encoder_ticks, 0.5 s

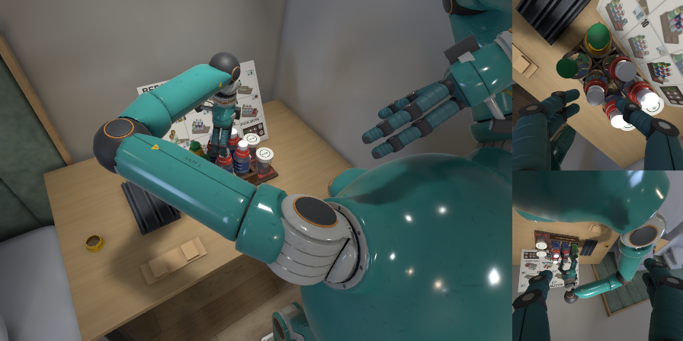R joints 139 28 -29 123 109 -97 21, 107 92 525, 33 54 -78, -59 76 28, 126, tips 0 -75 146, 12 74 147, -12 74 147. L joints 88 65 -67 104 -85 91 23, 465 210 201, 0 0 -100, 82 -58 0, 51, tips 0 35 145, 12 -33 147, -12 -34 147. Torso joints 472. Base. Camera -110 411 775, 58 -32 -75, -39 -92 9
3627,2361,1723,3446,3285,948,2285,126,0,-75,146,12,74,147,-12,74,147,3052,2791,1288,3231,1076,3084,2310,51,0,35,145,12,-33,147,-12,-34,147,472,0,0,2048

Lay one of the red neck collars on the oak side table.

3627,2361,1724,3446,3285,948,2285,126,0,-75,146,12,74,147,-12,74,147,3025,2787,1278,3236,1051,3058,2310,52,0,35,145,12,-34,147,-12,-34,147,472,0,0,2048
